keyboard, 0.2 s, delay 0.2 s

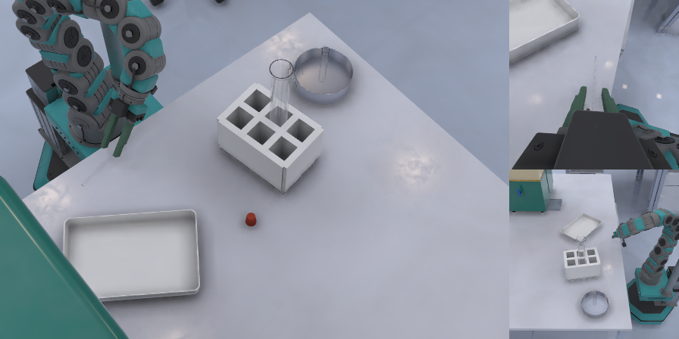R -331 1594 996, -40 77 -50, -78 0 62, 29. Camera 2391, 1 86 51, 100 -1 0

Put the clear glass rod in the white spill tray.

> x3
